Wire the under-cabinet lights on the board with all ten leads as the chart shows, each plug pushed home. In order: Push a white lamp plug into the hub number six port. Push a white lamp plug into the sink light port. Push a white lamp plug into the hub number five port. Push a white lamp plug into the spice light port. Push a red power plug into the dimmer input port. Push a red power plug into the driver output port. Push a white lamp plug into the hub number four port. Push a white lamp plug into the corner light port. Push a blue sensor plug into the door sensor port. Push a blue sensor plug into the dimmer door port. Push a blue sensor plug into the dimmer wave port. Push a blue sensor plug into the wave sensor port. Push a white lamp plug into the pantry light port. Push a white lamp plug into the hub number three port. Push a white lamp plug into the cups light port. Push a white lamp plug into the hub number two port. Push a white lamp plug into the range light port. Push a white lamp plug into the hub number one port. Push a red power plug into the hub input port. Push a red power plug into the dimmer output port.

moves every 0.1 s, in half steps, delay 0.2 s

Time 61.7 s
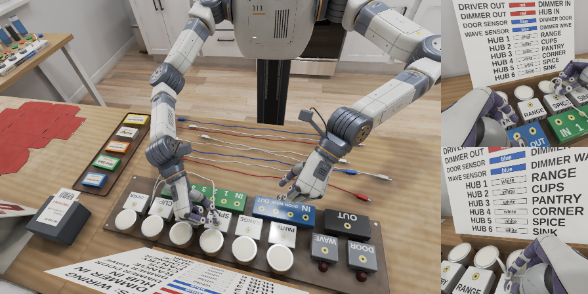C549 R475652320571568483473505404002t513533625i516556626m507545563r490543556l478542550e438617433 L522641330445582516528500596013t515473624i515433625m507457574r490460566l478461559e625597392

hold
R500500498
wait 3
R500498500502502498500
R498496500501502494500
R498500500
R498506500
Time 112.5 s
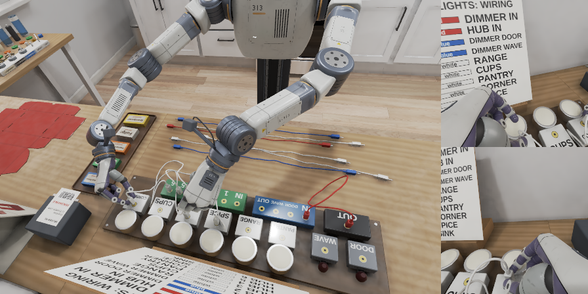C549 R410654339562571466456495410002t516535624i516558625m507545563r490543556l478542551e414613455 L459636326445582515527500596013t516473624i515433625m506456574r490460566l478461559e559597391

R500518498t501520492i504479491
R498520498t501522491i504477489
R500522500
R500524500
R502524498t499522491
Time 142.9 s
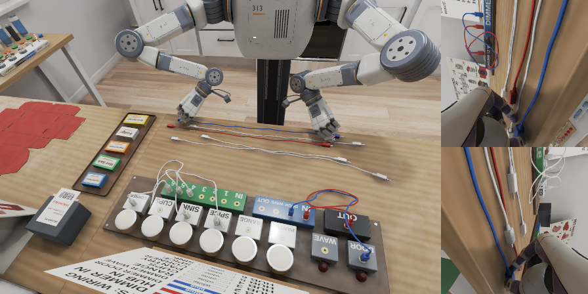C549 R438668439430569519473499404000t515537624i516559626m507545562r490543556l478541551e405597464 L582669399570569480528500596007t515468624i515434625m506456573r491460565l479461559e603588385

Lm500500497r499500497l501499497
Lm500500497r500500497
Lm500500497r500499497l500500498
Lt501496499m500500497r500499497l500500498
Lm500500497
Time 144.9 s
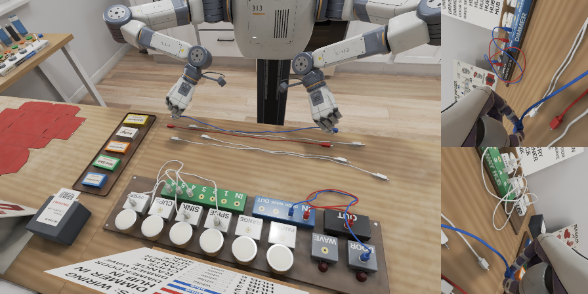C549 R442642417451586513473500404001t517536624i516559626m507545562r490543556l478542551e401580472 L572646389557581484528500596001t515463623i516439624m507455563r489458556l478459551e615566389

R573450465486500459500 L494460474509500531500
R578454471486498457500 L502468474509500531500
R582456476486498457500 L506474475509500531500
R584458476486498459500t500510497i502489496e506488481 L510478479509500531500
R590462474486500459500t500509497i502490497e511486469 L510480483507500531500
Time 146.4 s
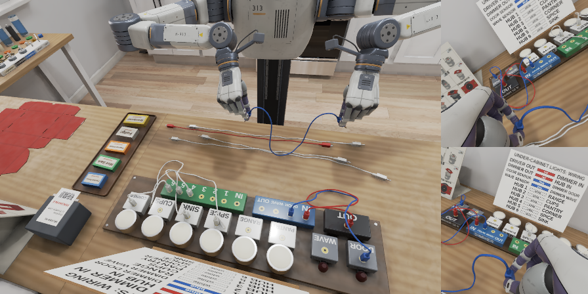C549 R507622384535593487474497404001t516536624i516559626m507545562r490543556l478542551e416577445 L572627376487599504528500596001t516463623i516438624m507455563r489458556l478459551e663574425

R581504418489500473500 L504482453509500531500
R553512405492500477500 L501486450509500531500
R520518390492500479500 L496492440509500529500e495496492
R489522383492500483500 L489504429506500524500e483486473
R469524380493500485500t505518493i499480492 L482512419506500520500
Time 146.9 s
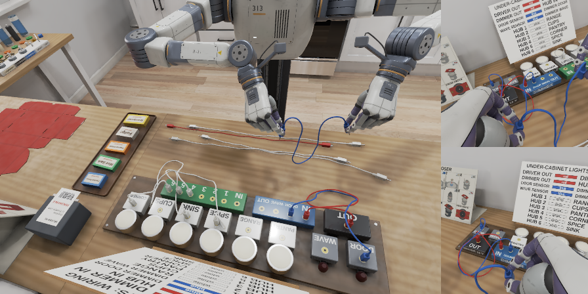C549 R526622364554582482473497404000t514537624i520558626m507545562r490543556l478542551e429585431 L572623365463592511528500596001t516463623i516438624m507455563r489458556l478459551e666577430

R459526381495500486500e519524488 L478520416503498514500t500495499i500505499
R459534383495502488500e527522483 L476524414503498512500t501493498i501507498
R460544389495502490500e532524481 L476526416501500510500t501491497i501509497
R467566409495502490500e535538483 L476526416501500510500t501490497i501511497
R476592440e531552489 L476524416503500510500t502488496i502512496
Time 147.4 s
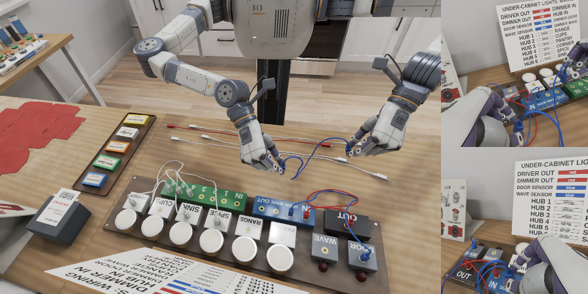C549 R521628337564574479473496404000t516537624i516559626m507545562r490543556l478542551e435591428 L567626347451586515528499596001t515463623i516439624m507455563r489458556l478459551e659574420

R487604471e524558498 L477522422503498508500t501486495i502514495
R491590489e516552503 L482518439501498506500
R496560496e510534503 L488512461500498504500t502486495i503515495
R498530500t503513496i503485495 Lt501491497i501510497r500499499
Rt502508498i502490497 Lt501496499i501505499
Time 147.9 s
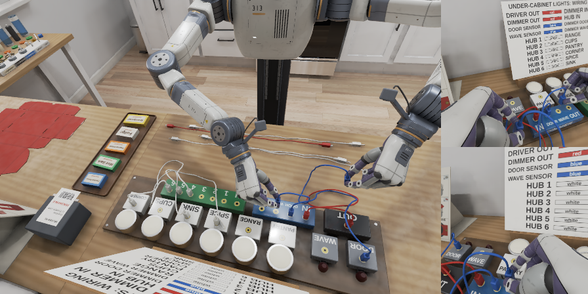C549 R517649326566572478473496404000t516537624i516559626m507545562r490543556l478542551e442603425 L562632328446582516528499596000t515462623i516439624m507455563r489458556l478459551e648576406

L500500500498500500500
Rt501509497i501490497 L500500500
Lt501494498
R498502500
R498508502494500501500
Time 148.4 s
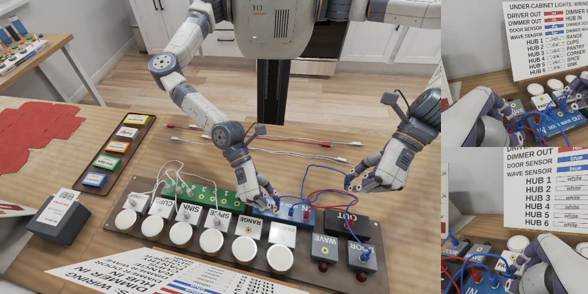C549 R517650326566572478472496404001t517536624i516559626m507545562r490543556l478542551e442604425 L561632328445582516528500596001t515463623i516439625m507455563r490457556l478459551e647577405

R496514504488500501500
R496516504
R498512502494500501500
R502508500
R502510502t500509497
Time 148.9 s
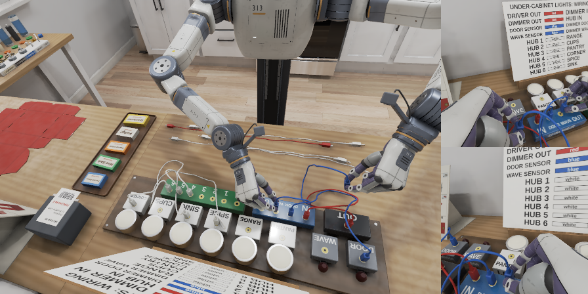C549 R517652327566571474472491404001t517536624i516559626m507545562r490543556l478542551e441608427 L561632328445582516528500596001t516462623i516438625m507455563r490457556l478459551e647577405

R500508500
R500510500
hold
hold
Rt500510497i502488496
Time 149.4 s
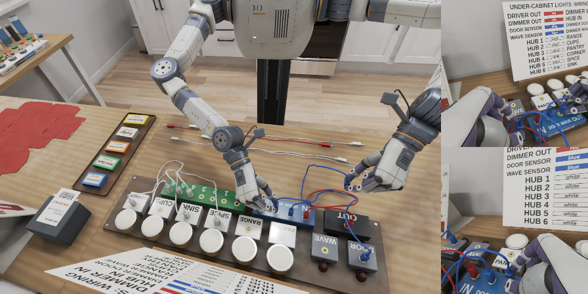C549 R517654327566571474473490404001t517536624i516559626m507545562r490543556l478542551e442610427 L561632328445582516528500596001t516462623i516438625m507455563r490457556l478459551e647577405

Rt500509498i502489497
Rt499511497i502487496
R500504500t500516495i503483494m500500501l500499500
R500508500t501521492i504478491
R500512498t501523490i504475489
R500516498t501525489i502473487
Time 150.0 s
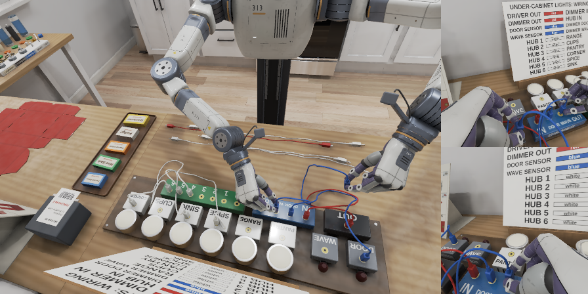C549 R517654327566571474472490404001t516536624i517559626m507545563r490543556l478542551e442610428 L561632328445582516528500596001t516462623i516438625m507455563r490457556l478459551e647577405

R500520496
R500522498t502524490
R500524500m500500499
R498526500
R500526500
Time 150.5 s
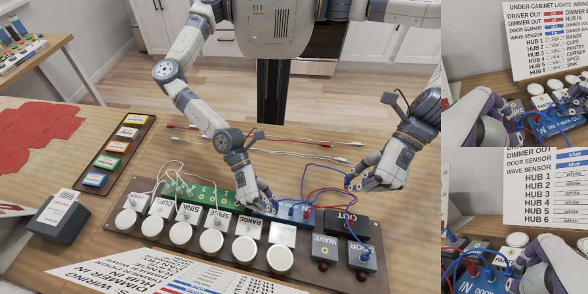C549 R517656326566570473473489404000t517537624i516558626m507545563r490543556l478541551e443611428 L562632328445582516528500596001t516462623i516438625m507455563r490457556l478459551e647577405

hold
hold
R500510500t500520492i504478491 L490502477502500504500
R500502500t500508498i502491498 L478500456503500508500
Rt500499500i500501500 L465500429503500512500
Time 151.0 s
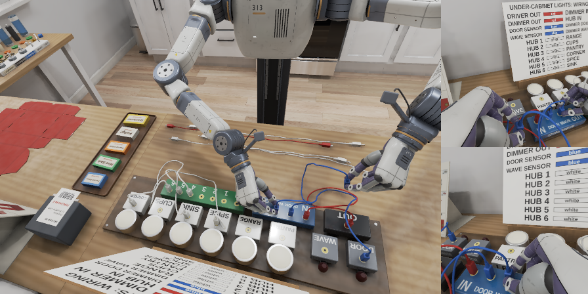C549 R517657326566570473473489404000t518537624i516558626m507545562r490543556l478541551e443612428 L561632328445582516528500596001t516462623i516438625m507455563r490457556l478459551e647577405

R500500498t500497500i499502500 L456498418503500514500
Rt500496499i498504499 L454498410503500516500
R498498500t499491500i499509499m500500502r500499502l500500501 L452502410503500516500
R488488505t498492500i499507499m500499507r500498506l501498505e486482501 L458522417501498514500t501493498i501508498e405546453
R477472510t498495500i500504499m500499505r500499505l501499504e472472505 L463544431501498512500t501491497i501510497
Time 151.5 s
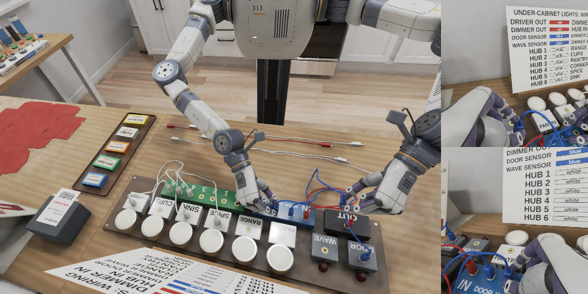C549 R517657326566571474472490404005t517533624i516561626m507545562r490543556l478541551e443612428 L554631313438577518528500596001t516462623i516438625m507455563r490457556l478459551e635584396

R459440516t499499500m499499507r500499503l501498504 L478572456t501489496i501512496
R450414519502498502500i500499500m499500505r500498504l501498503 L488588477t502487496i502513496
R444396503507498505500m500500505l501499503 L497582492t502486495i503515495
R448404481511500509500m500500502 L500560498t501488496i502513496
R452444440515500515500m500500502r500500502 L500532500t501489496i502512496
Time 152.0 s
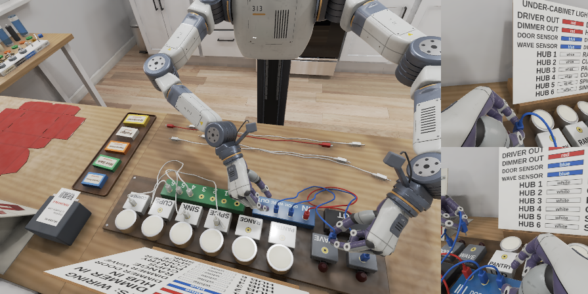C549 R510648329565571474472490404014t516526624i515568625m506543571r490540562l479539557e435605430 L546642299433571519528501596000t515462623i516439625m507455563r490457556l478459551e616596388

R460490413520502518500t499500500r500501501l500500501 Lt500495499i500506498l500499500
R472522414517500514500r500501501 L502504498500500502500
R484530439511500509500
R491524471505500506500l500501501 Li501507498
R497512490
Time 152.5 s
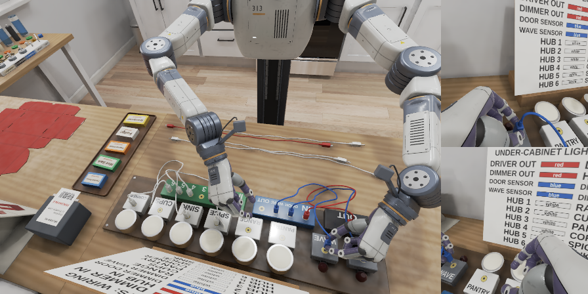C549 R499638315557581483473499404014t515527624i515567625m506543574r490540566l479538559e445592421 L546650299432571519528501596001t515463624i515439625m507455563r490457556l478458551e613602389

hold
R500502500
hold
hold
L504504496506500503500
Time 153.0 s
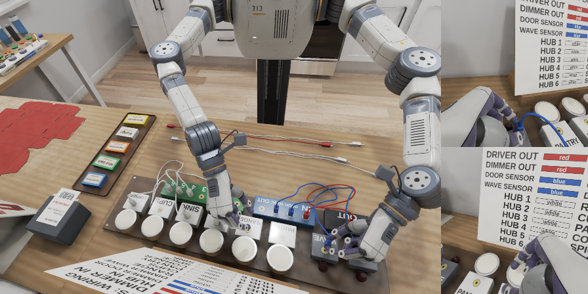C549 R499641313555582484473500404014t515527624i515567625m506543574r490540566l479539560e448593420 L546650299432571519528501596001t515463624i516439625m507455563r490457556l478458551e613602389

L506510495511498509500
L504516496
L504516498505500506500t501492498i501508498
L502510500t501490497i501510497
L502510500t501493498i501507498
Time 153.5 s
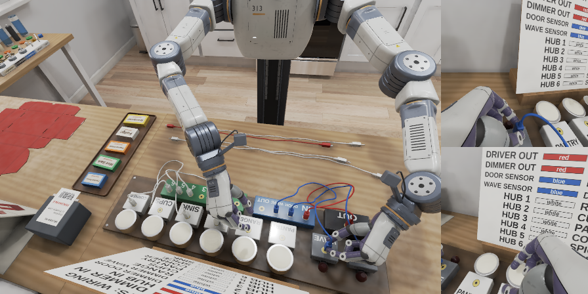C549 R499641312555582484473500404014t515527624i515567625m506543574r490540566l479539560e447593420 L547652298429567522528498596001t515463624i515439625m507455563r490457556l478458551e609604388

L500510500
L500510500
L500506500
L500504500t500492498i501509498
Lt501490497i502510497
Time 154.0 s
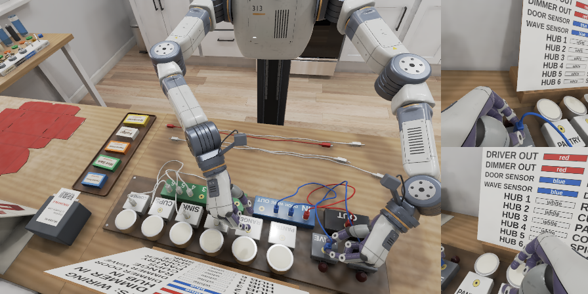C549 R499641313555582484473500404014t515527624i515567625m506543574r490540566l479539560e447593420 L547654298429567522528498596000t515463624i515439625m507455563r490457556l478458551e607605388

Lt501488496i502512496
Lt501486495i502515495
L500506500t502479491i503521492
L498508500t502476490i504524490
L498514502
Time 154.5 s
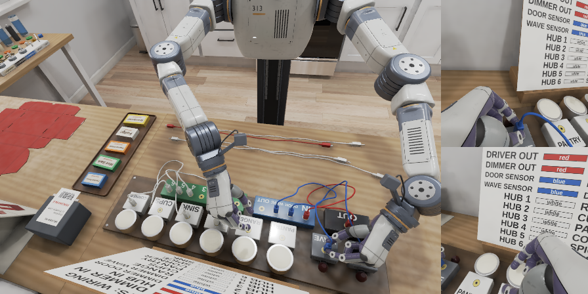C549 R499641313555582484473499404014t515527624i515567625m506543574r490540566l479539560e447593420 L547654298429567522528498596000t515462624i516440625m507455563r490457556l478458551e607605388

L498518502t502477490
L498520500
L498524498
L500526498
L500528498
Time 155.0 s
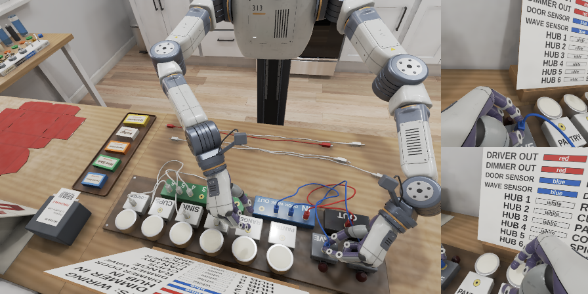C549 R499640313555582484473499404014t515527624i515567625m506543574r490540566l479539560e448593420 L547655299429567522528498596000t515461624i524441625m507455563r490457556l478458551e606606388

R500504496502500500500 L500528500
hold
hold
L500512500
L500502500t501484494i495517493m500500503r500501502l500501502
